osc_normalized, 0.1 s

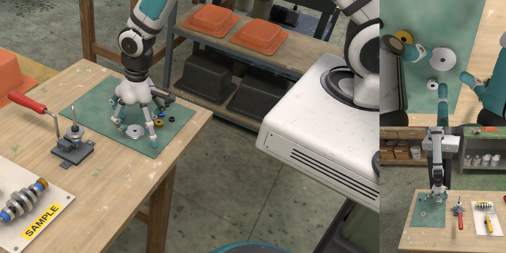R 533 115 43, 0 0 -100, 68 74 0, 60, tips 0 -38 140, 112 -37 129, 23 31 141, -22 31 140, -112 -36 129. Base. Camera 27 708 709, 37 -66 -65, -81 -57 12

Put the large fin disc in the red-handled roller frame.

[0.001, 0.000, -0.038, 0.000, 0.000, 0.000, 0.24, 0.000, 0.000, 0.000, 0.000, 0.000, 0.000, 0.000, 0.000, 0.000, 0.000, 0.000, 0.000, 0.000, 0.000, 0.000, 0.000, 0.000, 0.000]
